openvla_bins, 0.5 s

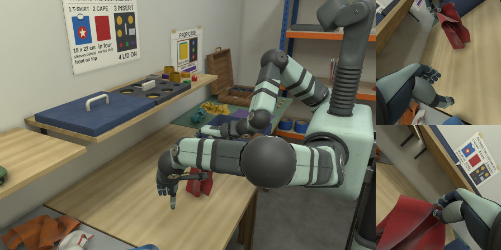R 42 79 1091, -44 71 55, -76 -62 19, 0, tips 11 38 102, 18 48 105, 3 48 104, -11 44 102. L -53 222 874, 1 92 39, 28 37 -88, 55, tips 13 -5 105, 18 -73 105, 3 -73 105, -10 -73 102. Base. Camera 693, 0 -92 -39

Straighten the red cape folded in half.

100 153 155 120 134 115 0 128 128 128 128 128 128 128 128 128 128 128 128 128 128 128 128 128 128 175 128 128 128 128 128 128 128 128 128 128 128 128 128 128 128
